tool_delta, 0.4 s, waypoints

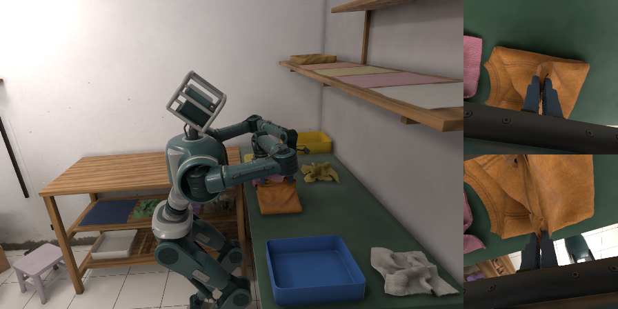R 100 620 1224, -1 99 -14, 1 -14 -99, 5. L 232 623 1225, 0 99 -14, 1 -14 -99, 7. Base. Camera 723, -3 36 93, 100 7 0

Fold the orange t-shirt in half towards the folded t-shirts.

R500466526495501499495 L500466525496500500499
